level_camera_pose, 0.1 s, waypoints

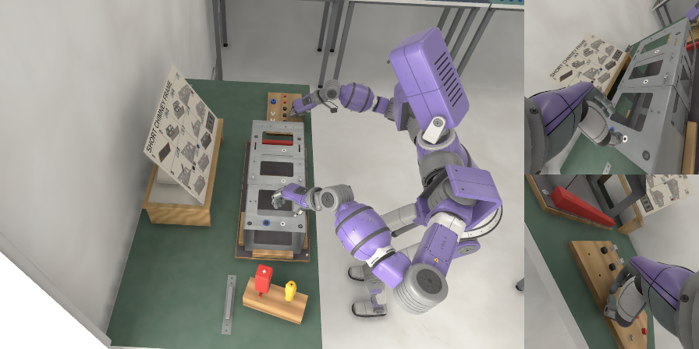R 189 1212 1305, -23 92 33, -93 -12 -34, 0, tips 17 35 106, 19 54 108, 6 44 68, -10 41 61. L 111 991 654, -21 98 1, 72 16 -68, 40, tips 15 -19 124, 21 -75 125, 4 -74 126, -13 -75 121. Base. Camera 1211, 2 78 62, 100 -3 0
R547803576477592533407488466000t500500500i500500500m500500500r500500500 L528748413479598501572516432040t500500500i500500500m500500500r500500500 B500500500

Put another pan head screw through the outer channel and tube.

R547801576t500503499i501496498m500501497r500501497 L528748414479598501572516432040t500499500m500499500
